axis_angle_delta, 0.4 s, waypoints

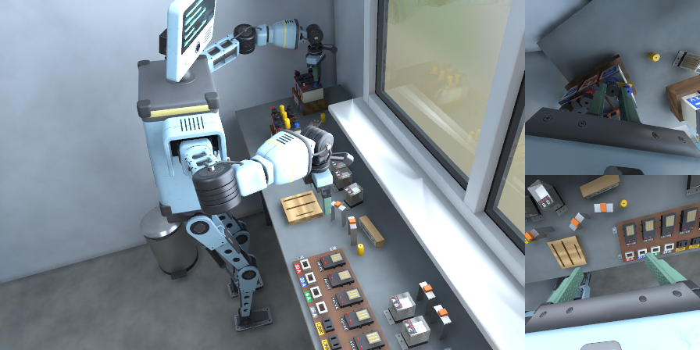R 332 -436 250, 0 1 -100, 0 -100 -1, 110. L 604 402 170, 0 0 -100, -66 -75 0, 23. Base. Camera 96 -1275 1113, 7 76 -65, 96 -22 -15

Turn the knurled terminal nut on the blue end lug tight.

right position: 0.0 0.0 0.0
left position: 0.0 0.0 0.0; rotation: 0.00 0.00 -1.00 51.4; gripper: 0.0
base: 0.0 0.0 0.0
